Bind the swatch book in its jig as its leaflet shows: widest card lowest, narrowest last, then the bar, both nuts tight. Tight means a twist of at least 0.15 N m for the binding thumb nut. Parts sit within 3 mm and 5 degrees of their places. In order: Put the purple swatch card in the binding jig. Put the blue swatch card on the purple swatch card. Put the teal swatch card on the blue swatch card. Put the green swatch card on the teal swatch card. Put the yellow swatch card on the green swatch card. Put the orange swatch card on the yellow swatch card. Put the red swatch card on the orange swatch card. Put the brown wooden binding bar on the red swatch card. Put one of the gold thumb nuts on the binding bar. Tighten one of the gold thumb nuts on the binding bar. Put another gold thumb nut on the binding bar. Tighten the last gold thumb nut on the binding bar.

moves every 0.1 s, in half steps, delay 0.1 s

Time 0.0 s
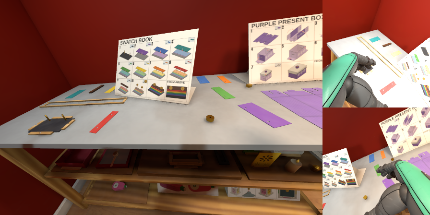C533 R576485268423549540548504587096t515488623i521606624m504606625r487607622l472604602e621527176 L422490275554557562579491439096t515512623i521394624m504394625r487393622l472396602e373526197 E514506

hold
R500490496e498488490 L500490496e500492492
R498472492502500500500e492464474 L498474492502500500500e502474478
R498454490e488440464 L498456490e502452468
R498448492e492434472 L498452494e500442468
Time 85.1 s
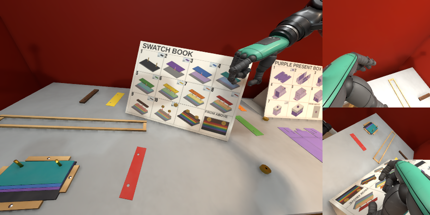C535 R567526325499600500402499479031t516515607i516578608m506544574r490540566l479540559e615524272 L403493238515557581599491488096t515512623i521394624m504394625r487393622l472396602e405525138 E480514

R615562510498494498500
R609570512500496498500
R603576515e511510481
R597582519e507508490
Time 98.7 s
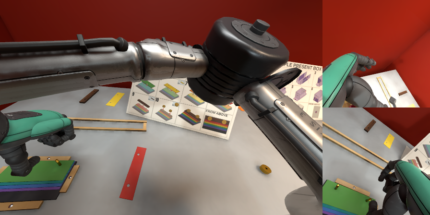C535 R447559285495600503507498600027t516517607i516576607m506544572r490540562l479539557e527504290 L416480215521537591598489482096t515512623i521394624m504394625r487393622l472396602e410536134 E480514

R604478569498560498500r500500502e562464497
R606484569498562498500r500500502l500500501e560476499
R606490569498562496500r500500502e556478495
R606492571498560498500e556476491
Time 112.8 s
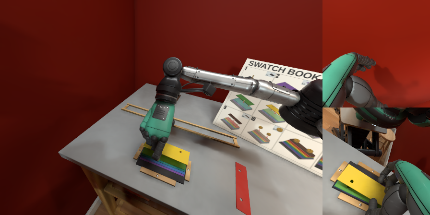C535 R508568295508600497466500406022t517521607i517571607m506545563r490543556l478542550e588521295 L416480216521537591598489482096t515512623i521394624m504394625r487393622l472396602e409536134 E480514

R500502498
R502502498
hold
R502502500
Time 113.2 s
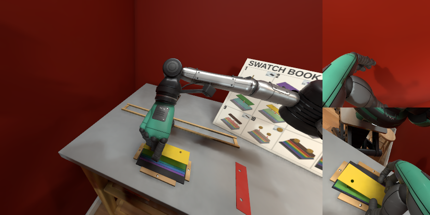C535 R508569295508600497466500406022t517521607i517571607m506545563r490543556l478542550e588521295 L416480216521537591598489482096t515512623i521394624m504394625r487393622l472396602e409536134 E480514

hold
hold
R500500500
hold
hold
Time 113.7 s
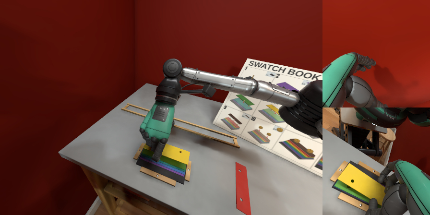C535 R508569295508600497466500406022t517521607i517571607m506545563r490543556l478542550e588521295 L416480216521537591598489482096t515512623i521394624m504394625r487393622l472396602e409536134 E480514

hold
R502498502500498500500
R502498502500494500500
R500498502500492500500
R500500500500494502500
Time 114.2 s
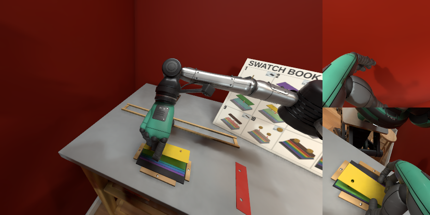C535 R509569295508600497469500405022t517521607i517571607m506545563r490543556l478542550e587521295 L416480216521537591598489482096t515512623i521394624m504394625r487393622l472396602e409536134 E480514

R502500500500498504500
R502500500502500504500
R500500500502502504500
R500500498502502504500
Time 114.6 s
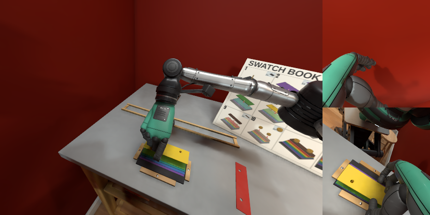C535 R509569295506600498470500404022t517521607i517571607m506545563r490543556l478542550e588522295 L416480216521537591598489482096t515512623i521394624m504394625r487393622l472396602e409536134 E480514

R500500500502500506500
R500500500502498506500e506496496
R502500500502500504500
R502500498
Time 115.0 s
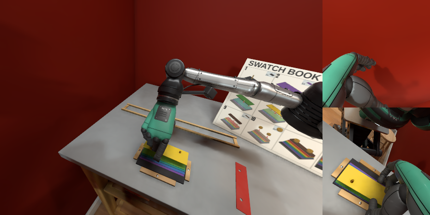C535 R508569295502600499470500404022t517521607i517571607m506545563r490543556l478542550e589522294 L416480216521537591598489482096t515512623i521394624m504394625r487393622l472396602e409536134 E480514

R500500498500500502500
R500500500t499506498i501493498
hold
hold
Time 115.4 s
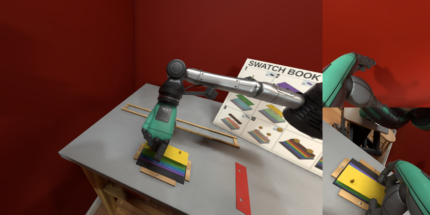C535 R508569295501600499470500405022t517521607i517571608m506545563r490543556l478542550e590522294 L416480216521537591598489482096t515512623i521394624m504394625r487393622l472396602e409536134 E480514

hold
R500502500498500496500
R500504500498500492500
R500504500497500490500
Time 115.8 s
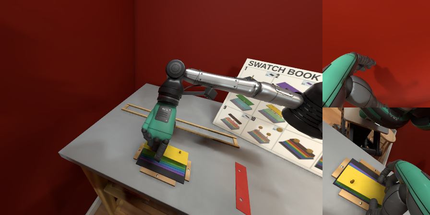C535 R509569295503600499470499405022t516521607i517571608m506545563r490543556l478542550e589522294 L416480216521537591598489482096t515512623i521394624m504394625r487393622l472396602e409536134 E480514

R500502500498500494500
R500500502498500496500
R498500502
R496502498500500498500
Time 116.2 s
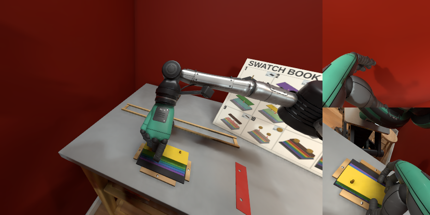C535 R509570296507600497470500405022t517521607i517571608m506545563r490543556l478542550e587522295 L416480216521537591598489482096t515512623i521394624m504394625r487393622l472396602e409536134 E480514

R498502496500500498500
R500502496
R504504498
R504506500
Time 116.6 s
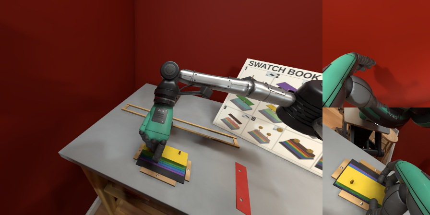C535 R508571295508600497470500405022t516521607i517571608m506545563r490543556l478542550e587522295 L416480216521537591598489482096t515512623i521394624m504394625r487393622l472396602e409536134 E480514

R502510502
R500512502
R500512500t500505498i501494498
Rt500502499i501498499
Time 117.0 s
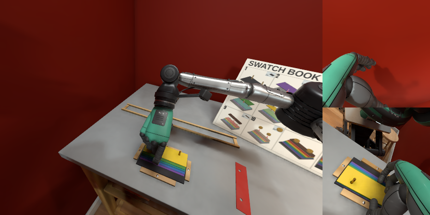C535 R509573295508600497470500405022t516521607i517571608m506545563r490543556l478542550e587523295 L416480216521537591598489482096t515512623i521394624m504394625r487393622l472396602e409536134 E480514

Rt500499500i500501500
Rt500498500
Rt499497500i499503500
Rt499496500i499505500m500499504r500499502l500499501
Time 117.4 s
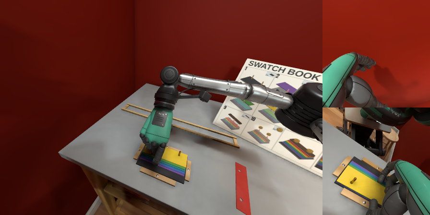C535 R509573295508600497470500405023t516520607i517572608m506545563r490543556l478542550e587523296 L416480216521537591598489482096t515512623i521394624m504394625r487393622l472396602e409536134 E480514

Rt500498500m500499507r500498506l501498505
Rm500499507r500499504l501498504
R498498500m500500506r500497504l501499506
R498496500m500500504r500498504l500499504
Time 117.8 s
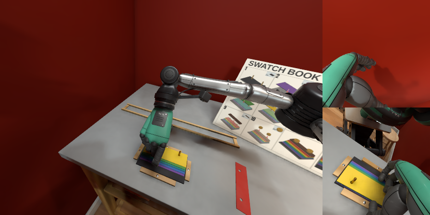C535 R509573295508600497470500405028t516517607i516577608m506543570r490542560l478540555e587523295 L416480216521537591598489482096t515512623i521394624m504394625r487393622l472396602e409536134 E480514

R500492500m500500503l500499504
R500478500l500500502
R500460500t500503500i500497500r500501502e500480496
R500434498502504506500t500503499i500497499e507472490
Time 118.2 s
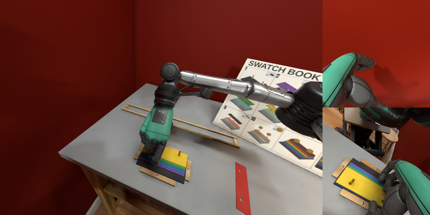C535 R508570295508600497470500405028t516517607i516577608m506543574r490539564l478539559e587523295 L416480216521537591598489482096t515512623i521394624m504394625r487393622l472396602e409536134 E480514

R502420498505508512500i500498500e521478483
R504432498505506512500i500498499e519484485
R502456500502504508500t500503499i500496499m500500498r500500498l501500499
R500480502t500499500i500499500m500500501r500500501l501500500
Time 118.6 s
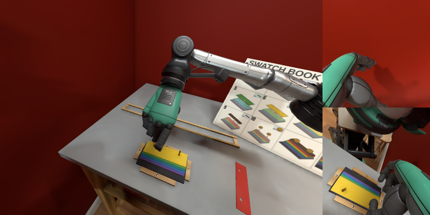C535 R509556295501600500466500406023t516520606i517573607m506543574r490540565l478539559e590517293 L416480215521537591598489482096t515512623i521394624m504394625r487393622l472396602e409536134 E480514

Rt501499501i500501501
hold
R500500498
hold
B497494496
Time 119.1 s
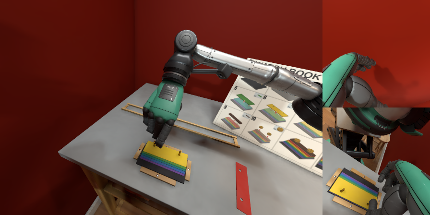C535 R509554295500600499466500406023t517520607i517573608m506543575r490540566l479539559e590517292 L416480215521537591598489482096t515512623i521394624m504394625r487393622l472396602e409536134 E480514

B493484487
B488473478
B483464471
B479458466
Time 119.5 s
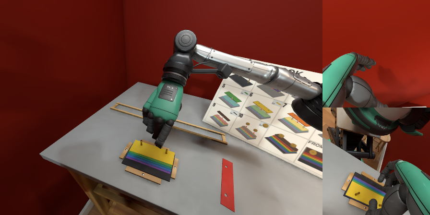C535 R509554295501600499466500406023t517520607i517573608m506543575r490540566l479539559e587517293 L416480215521537591598489482096t515512623i521394624m504394625r487393622l472396602e408536133 E480514

B478455463
B478455463
B480458465
B483464470
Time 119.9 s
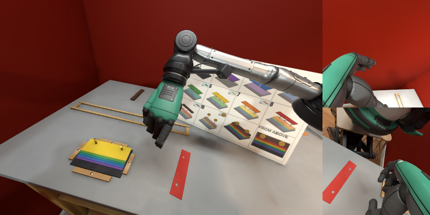C535 R509554295500600499466500406023t517520607i517573608m506543575r490540566l479539559e586517293 L416480216521537591598489482096t515512623i521394624m504394625r487393622l472396602e407536133 E480514

B488473478
B493484487
hold
hold
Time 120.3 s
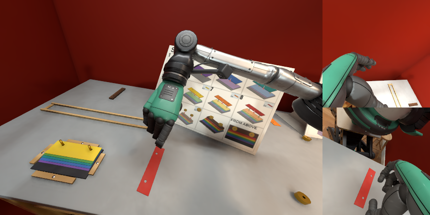C535 R508554295500600499466499406023t517520607i517573608m506543575r490540566l479539559e589517292 L416480216521537591598490482096t515512623i521394624m504394625r487393622l472396602e408536134 E480514

hold
hold
hold
hold
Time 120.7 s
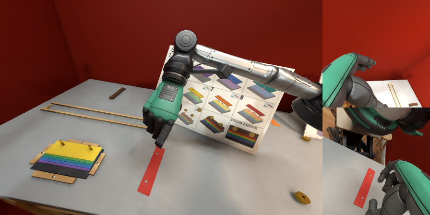C535 R509554295500600499466500406023t517520607i517573608m506543575r490540566l479539559e590517292 L416480215521537591598489482096t515512623i521394624m504394625r487393622l472396602e409536134 E480514

hold
R506490506500508500500
R515478513500516500500
R527458525502532500500
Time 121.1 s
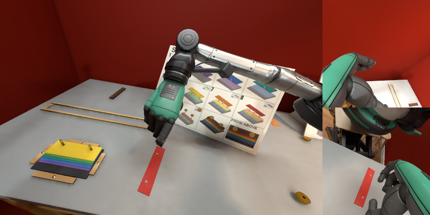C535 R510553296500600499462500407023t517520607i517573608m506543575r490540566l479539559e591517292 L416480215521537591598489482096t515512623i521394624m504394625r487393622l472396602e410536134 E480514

R540440536502546498500
R550422545502556498500
R557414551502562498500e540484460
R561410555502566498500e534478460
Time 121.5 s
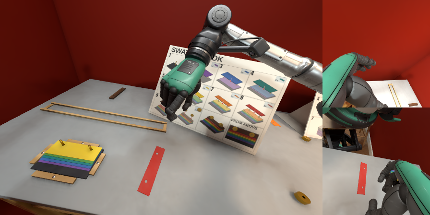C535 R518540305501600500433501426023t517520607i517573608m506543575r490540566l479539559e598516287 L416480215521537591598489482096t515512623i521394624m504394625r487393622l472396602e409536134 E480514

R561410557504568498500
R559412557504568496500
R559414559502566494500
R561418563502568492500
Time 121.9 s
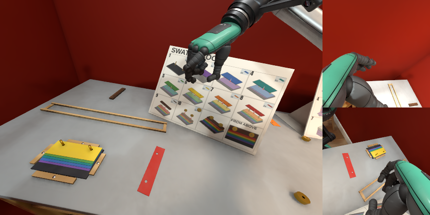C535 R530521317503600501406503467023t517520607i517573608m506543575r490540566l479539559e604512280 L416480216521537591598489482096t515512623i521394624m504394625r487393622l472396602e409536134 E480514

R561420565502568492500
R561424565504568492500
R562430567503570490500
R564438571503570488500
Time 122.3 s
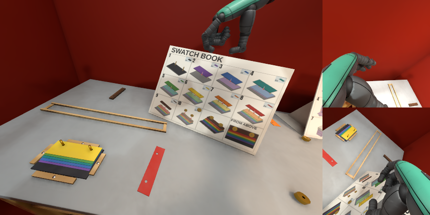C535 R543505332508600499402508516023t517520607i517573608m506543575r490540566l479539559e603506279 L416480216521537591598489482096t515512623i521394624m504394625r487393622l472396602e409536134 E480514

R566446571503570486500
R572454568503572486500
R578464566503572488500
R585476560503572488500
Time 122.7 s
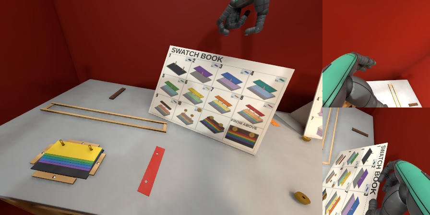C535 R557494347513599494424514563023t517520607i517573608m506543575r490540566l479539559e596498280 L416480216521537591598489482096t515512623i521394624m504394625r487393622l472396602e409536134 E480514

R591488555503572490500
R599502547506570492500
R606518539504570494500
R614534528502568498500
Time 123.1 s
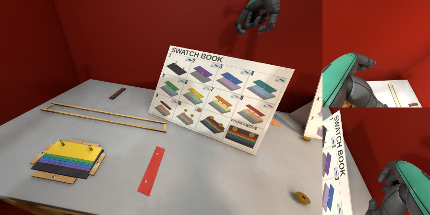C535 R576492358513598489466515593023t517520607i517573608m506543575r490540566l479539559e591495280 L416480216521537591598489482096t515512623i521394624m504394625r487393622l472396602e410536134 E480514

R615544520502564500500
R615554512502562500500
R614560506500560502500
R612566500500558502500
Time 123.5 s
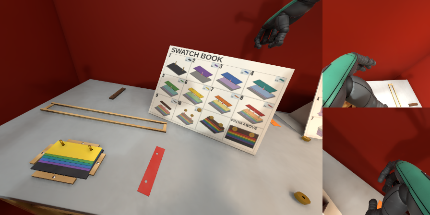C535 R599502363505599485512515598023t517520607i517573608m506543575r490540566l479539559e596499279 L416480216521537591598489482096t515512623i521394624m504394625r487393622l472396602e409536134 E480514

R610568494500556502500
R608572490502554502500
R605576486502554502500
R603578485502554500500
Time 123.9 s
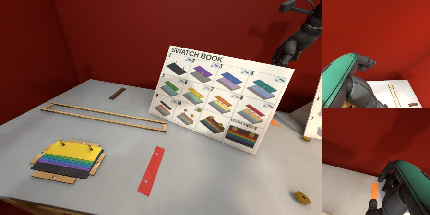C535 R622516363495599485550515585023t517520607i517573608m506543575r490540566l479539559e604507277 L416480216521537591598489482096t515512623i521394624m504394625r487393622l472396602e409536134 E480514

R599580481504554498500e531550488
R591586479506556496500
R583592478506560494500
R569598478506562492500
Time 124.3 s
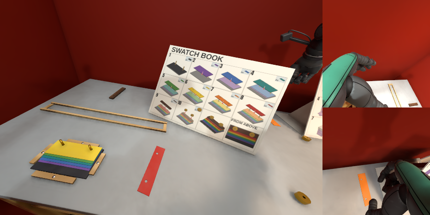C535 R643534361491599491580513558023t517520607i517573608m506543575r490540566l479539559e611517274 L416480215521537591598489482096t515512623i521394624m504394625r487393622l472396602e409536134 E480514

R553602479506564492500
R535600482503562490500
R519592485503558490500
R505578490501548490500
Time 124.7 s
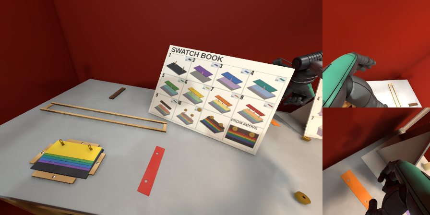C535 R653555357495600498598506517023t517520607i517573608m506543575r490540566l479539559e615525272 L416480215521537591598489482096t515512623i521394624m504394625r487393622l472396602e409536134 E480514

R498560492502538492500
R496540494500526494500
R496524496500516496500
R498510500
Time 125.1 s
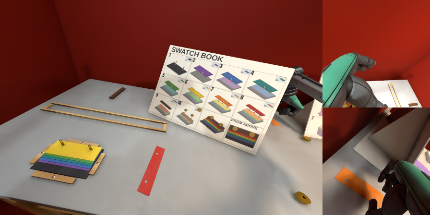C535 R654567356500600500600500492023t517520607i517573608m506543575r490540566l479539559e614528273 L416480215521537591598489482096t515512623i521394624m504394625r487393622l472396602e409535134 E480514

hold
hold
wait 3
R502500498
hold
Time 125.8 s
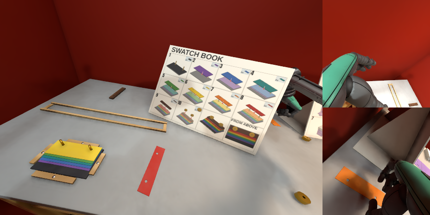C535 R653568356500600500600500490023t517520607i517573608m506543575r490540566l479539559e614528274 L416480215521537591598489482096t515512623i521394624m504394625r487393622l472396602e409536134 E480514

hold
hold
R504506500
R508514500500502502500
R508522498
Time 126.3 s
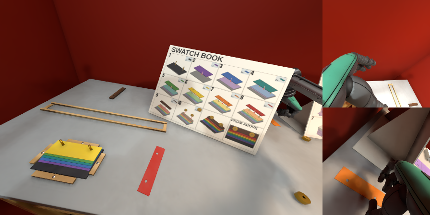C535 R654569356500600500600500490023t517520607i517573608m506543575r490540566l479539559e614528274 L416480215521537591598489482096t515512623i521394624m504394625r487393622l472396602e409536134 E480514

R506524498500502500500
R504526498
R502522500e502496500
R502516500
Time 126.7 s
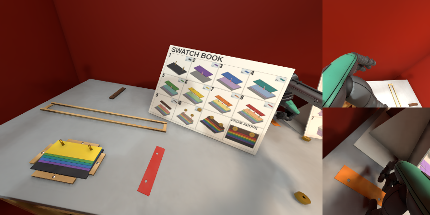C535 R655574356500600500599500489023t517520607i517573608m506543575r490540566l479539559e614530274 L416480215521537591598489482096t515512623i521394624m504394625r487393622l472396602e409536134 E480514

R500508500t500503500i500497500
R500508498t500506500i500495500
R500506500
Ri500495500
